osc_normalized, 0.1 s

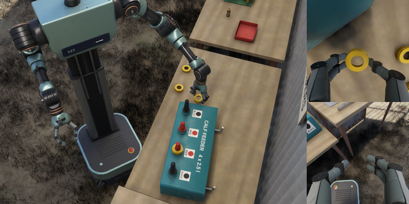R 331 -239 231, 64 -1 -77, -1 -100 0, 42, tips 0 -31 146, 12 29 147, -12 29 147. L 303 541 65, 0 0 -100, -96 -26 0, 46, tips 0 31 145, 12 -33 146, -12 -32 146. Base. Camera 1270 -200 1685, -53 24 -81, 45 89 -3

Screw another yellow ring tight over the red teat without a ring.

[-0.002, 0.001, 0.001, 0.000, 0.000, 0.000, 0.33, 0.000, 0.000, 0.000, 0.000, 0.000, 0.000, 0.000, 0.000, 0.000, 0.055, -0.019, 0.126, 0.002, -0.002, 0.195, 0.50, 0.000, 0.000, 0.000, 0.000, 0.000, 0.000, 0.000, 0.000, 0.000, 0.000, 0.000, 0.000]
